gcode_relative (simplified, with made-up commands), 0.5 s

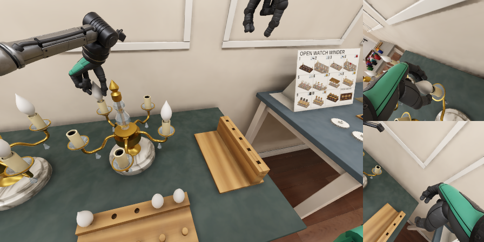R 537 -330 464, 1 1 -100, 98 20 1, 44, tips 15 17 124, 24 76 125, 6 76 125, -10 40 66, -21 39 60. L 680 148 249, -2 -1 -100, -50 -87 2, 38, tips 15 -21 124, 24 -73 125, 6 -74 125, -10 -40 66, -21 -39 60. Base. Head -14 32. Camera 154 -22 518, 73 -21 -65, -24 -97 4

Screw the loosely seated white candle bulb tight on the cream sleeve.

T1 G91 G1 X0.0 Y0.0 Z0.0 A0.0 B0.0 C0.0 S44.3
T2 G91 G1 X-0.1 Y0.7 Z0.2 A-0.8 B-0.3 C-23.7 S14.4
T2 M100 (thumb) 1.5 -8.7 -1.9
T2 M100 (index) -0.9 4.0 -0.8
T2 M100 (middle) -0.1 3.5 -0.9
T2 M100 (ring) 0.0 0.0 -2.1
T2 M100 (little) -0.7 -0.4 -2.1
